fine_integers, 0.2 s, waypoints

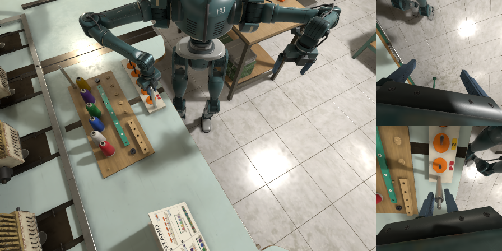R 353 -252 179, 0 0 -100, -75 66 0, 26. L 363 359 385, 0 0 -100, 0 100 0, 110. Base. Camera 997 -65 1068, -46 1 -89, -4 100 3
35261,-25197,17890,12865,-28646,-71,2586,36251,35871,38540,-2,-31413,16,11000,0,0,0

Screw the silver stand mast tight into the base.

35275,-25209,17892,12867,-28606,52,0,36246,35873,38549,-1,-31414,20,11000,-2,-1,0
